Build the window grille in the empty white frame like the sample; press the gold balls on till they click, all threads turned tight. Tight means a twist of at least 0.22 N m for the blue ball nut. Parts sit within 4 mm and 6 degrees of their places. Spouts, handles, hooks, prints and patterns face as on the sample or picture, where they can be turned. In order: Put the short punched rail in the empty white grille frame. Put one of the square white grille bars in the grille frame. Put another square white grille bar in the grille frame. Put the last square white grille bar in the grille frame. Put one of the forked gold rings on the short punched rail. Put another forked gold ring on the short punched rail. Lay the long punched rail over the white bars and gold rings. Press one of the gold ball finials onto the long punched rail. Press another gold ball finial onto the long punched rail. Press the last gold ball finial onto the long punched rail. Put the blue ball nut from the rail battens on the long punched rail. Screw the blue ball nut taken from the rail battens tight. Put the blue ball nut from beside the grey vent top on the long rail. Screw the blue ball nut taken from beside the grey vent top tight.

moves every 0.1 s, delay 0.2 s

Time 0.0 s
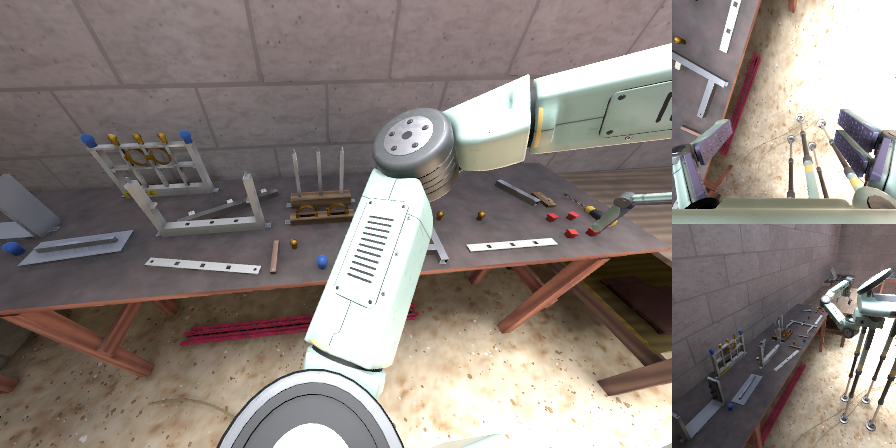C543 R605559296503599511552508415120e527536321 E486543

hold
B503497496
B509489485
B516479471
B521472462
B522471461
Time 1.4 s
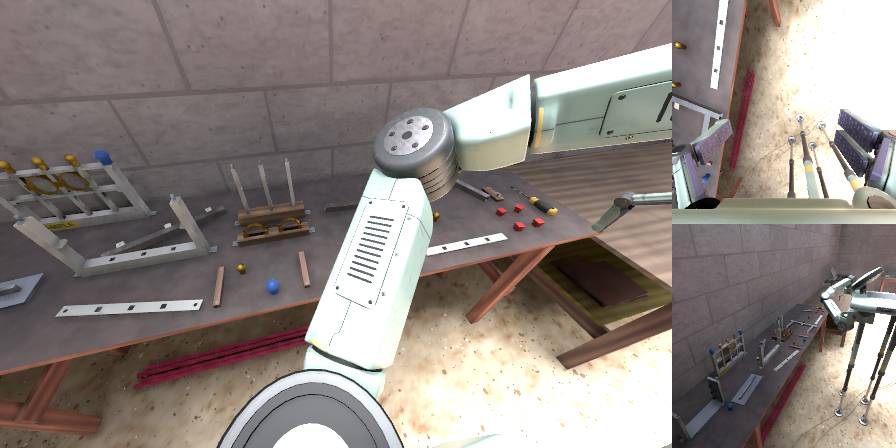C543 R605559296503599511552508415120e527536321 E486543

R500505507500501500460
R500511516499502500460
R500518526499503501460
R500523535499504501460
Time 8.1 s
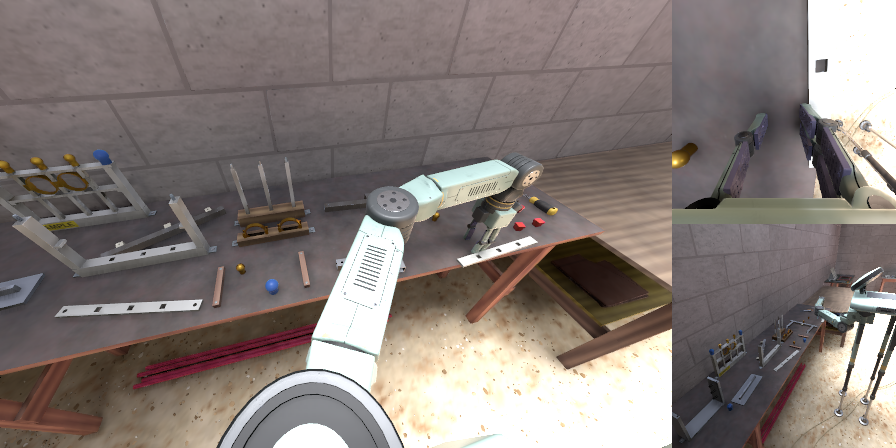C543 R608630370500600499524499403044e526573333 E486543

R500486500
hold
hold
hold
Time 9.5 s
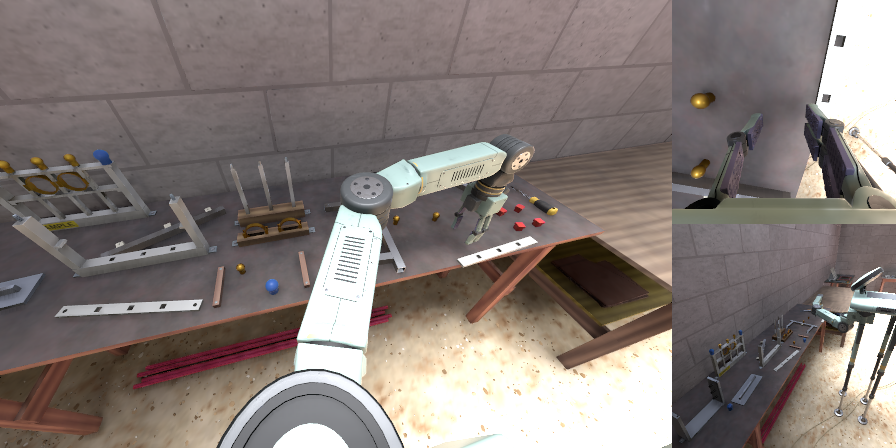C543 R597620371500600500541500409054e513567335 E486543

hold
hold
B502500496
B509501483
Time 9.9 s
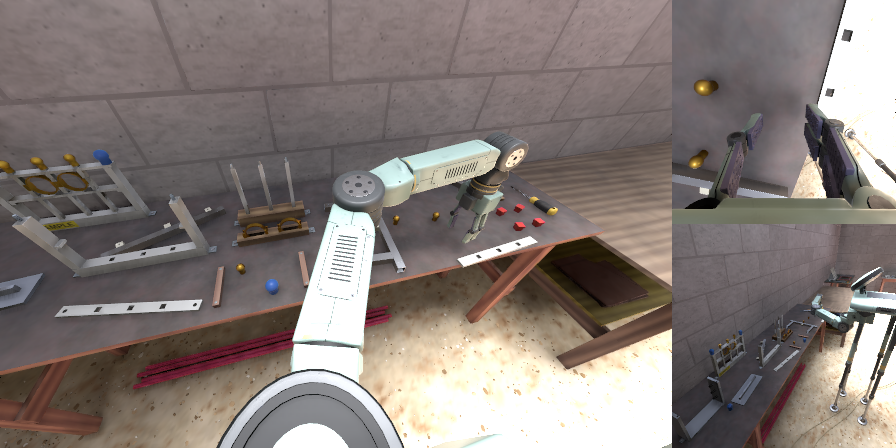C543 R594618371500600500546499411054e511566336 E486543

B518501465
B526501449
B529501442
B529501443
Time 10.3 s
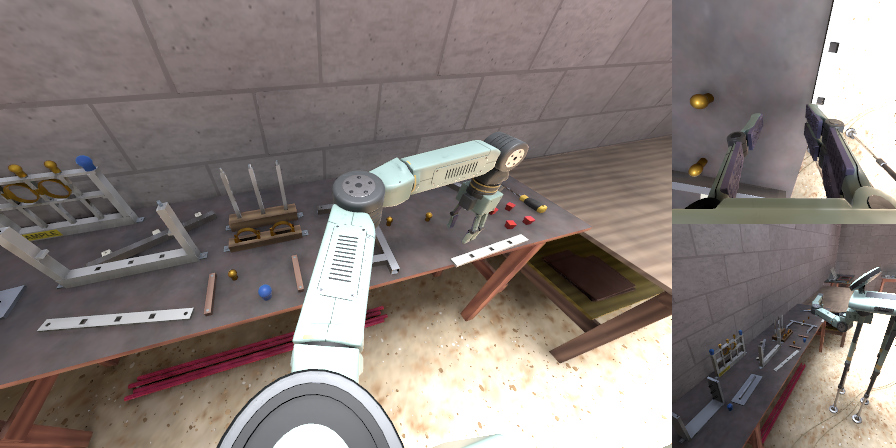C543 R594618371500600500546499411054e513566337 E486543

B527501448
B520501461
B510500479
R499499500501500500500
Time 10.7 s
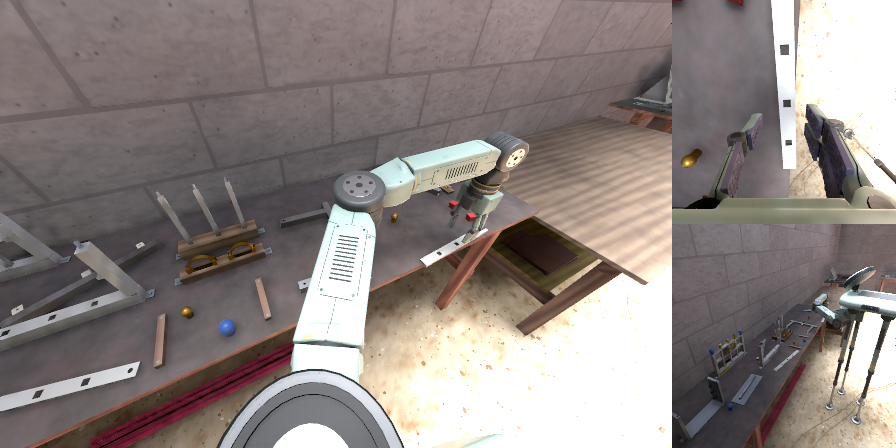C543 R594618371500600499546499411054e511566336 E486543

R500499500
hold
R500500500
hold
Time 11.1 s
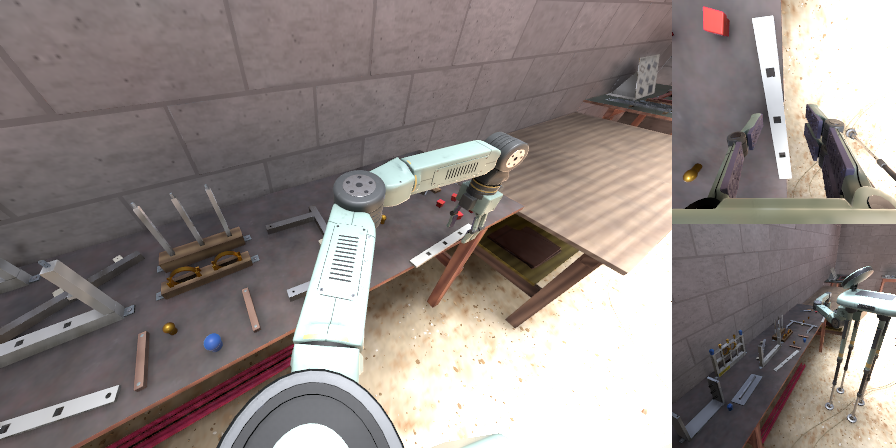C543 R594618371500600500546500411054e511566336 E486543

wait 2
E503498
E520490
E547477
E567467
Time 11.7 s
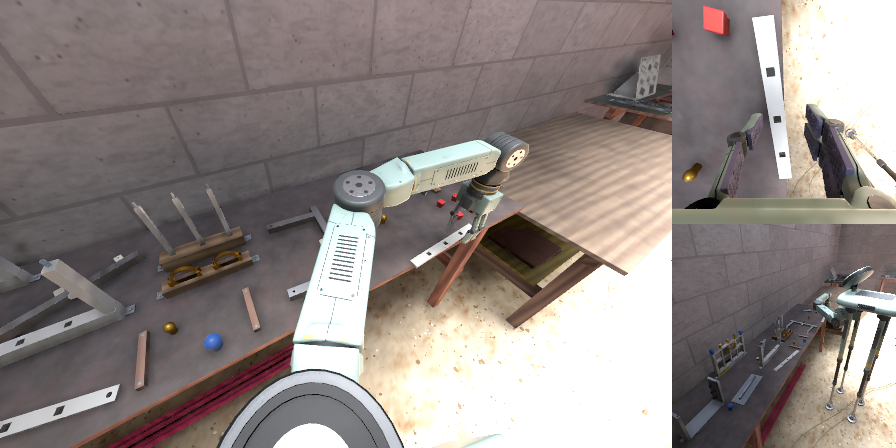C543 R594618371500600500546500411054e511566336 E486543

E569467
E548477
hold
hold
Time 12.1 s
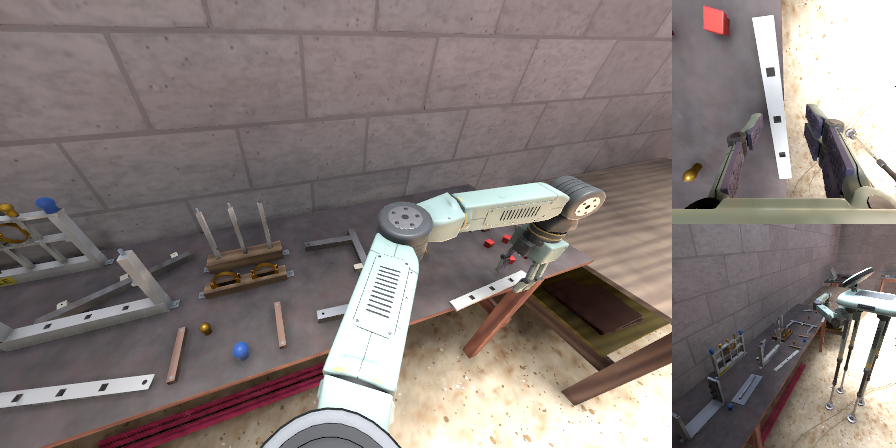C537 R623621345500600500524500403054e535568330 E499537

hold
hold
hold
hold
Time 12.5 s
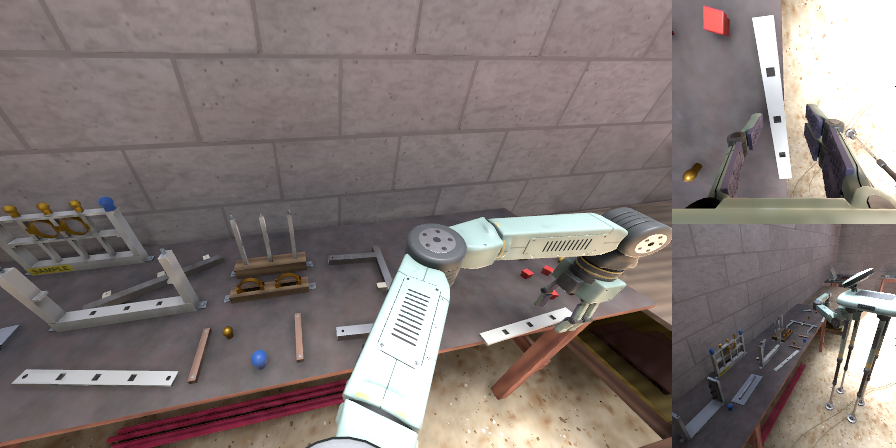C535 R633622334500600500516500401054e543569326 E504535

R494505502500497500500
R489510504500494500500
R487512505500493500500
R488511504500493500500
R493507502
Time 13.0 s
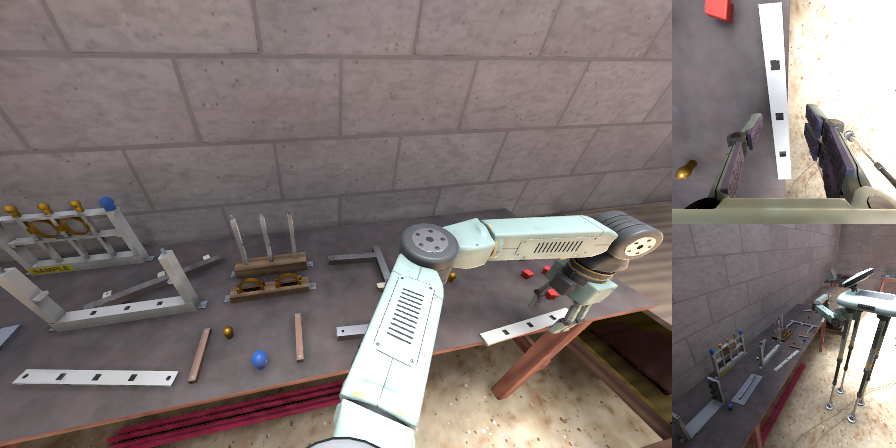C535 R630624335500600500521500402054e541570327 E504535

hold
hold
R500500500
hold
R500500500500499500500
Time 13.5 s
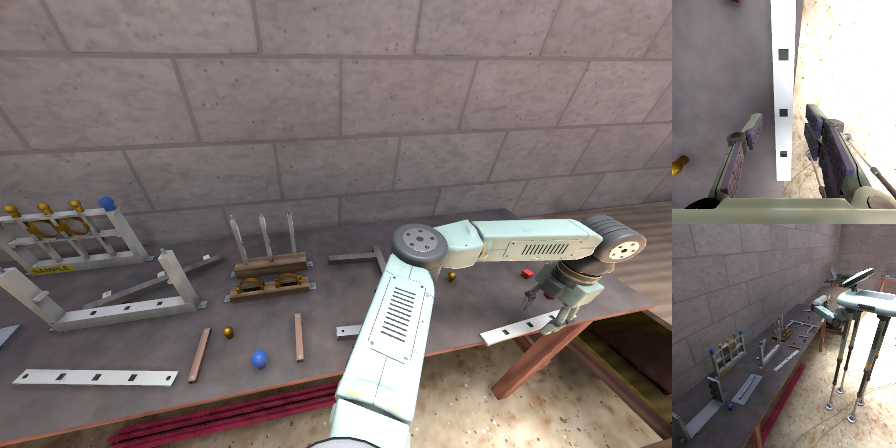C535 R627627335500600500526500403054e537571329 E504535

hold
hold
R500505500500500500489
R500510500
R500513501
